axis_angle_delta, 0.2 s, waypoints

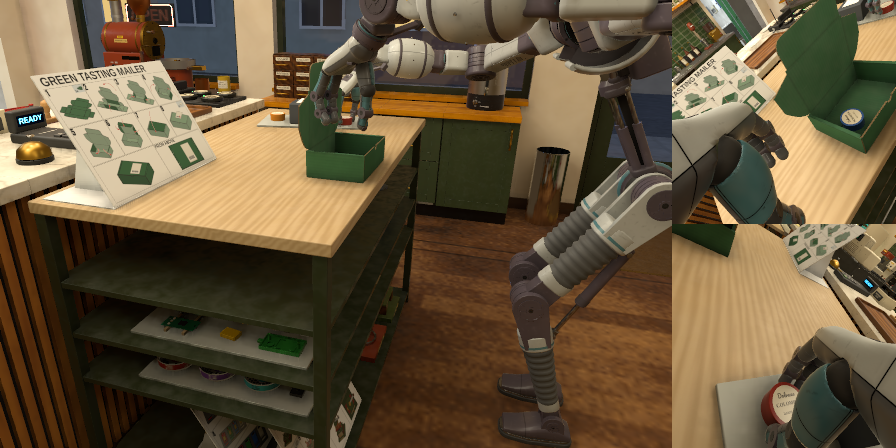R 778 -338 892, 1 0 -100, 50 87 1, 50, tips 22 23 153, 30 93 154, 6 93 154. L 558 459 1048, 0 0 -100, -90 44 0, 64, tips 21 -15 153, 30 -100 154, 5 -100 154. Base. Camera 288 1448 1240, 26 -89 -39, -96 -29 1

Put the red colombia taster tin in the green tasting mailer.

right position: 0.0 0.0 3.1; gripper: 3.5; thumb: 0.1 1.3 -0.2; index: 0.0 -0.9 -0.2; middle: 0.0 -0.5 -0.1
left position: 0.0 0.0 0.0; gripper: 6.4; thumb: 0.0 0.0 0.0; middle: 0.0 0.0 0.0
base: 0.0 0.0 0.0
